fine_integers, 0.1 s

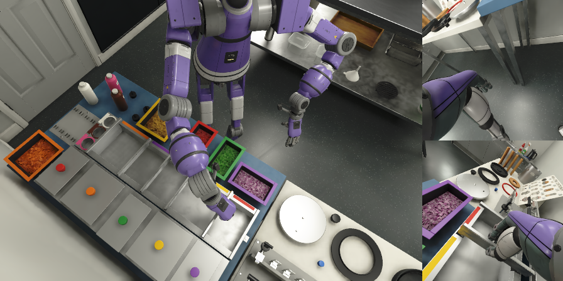R 626 -159 961, -9 -11 -99, 71 69 -14, 2, tips 15 38 124, 24 55 126, 6 55 125, -10 43 56. L 273 279 750, -25 0 -97, -97 1 25, 96, tips 15 12 123, 21 -106 124, 4 -106 125, -13 -107 122. Base. Camera 797 -259 1894, -43 11 -89, 19 98 3
62645,-15852,96107,-11975,-28537,2156,239,1547,3753,12440,2430,5484,12556,571,5499,12510,-996,4333,5562,27332,27882,75033,20820,-20943,-2595,9600,1507,1200,12309,2108,-10568,12423,399,-10621,12529,-1252,-10689,12155,0,0,0

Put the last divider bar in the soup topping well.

62671,-15871,95849,-12021,-28607,2217,0,1899,5980,11529,2129,4287,12058,522,4400,11912,-994,4292,5561,27321,27888,75026,20819,-20941,-2596,9600,1507,1200,12308,2108,-10565,12424,399,-10619,12530,-1252,-10690,12154,-14,-16,0
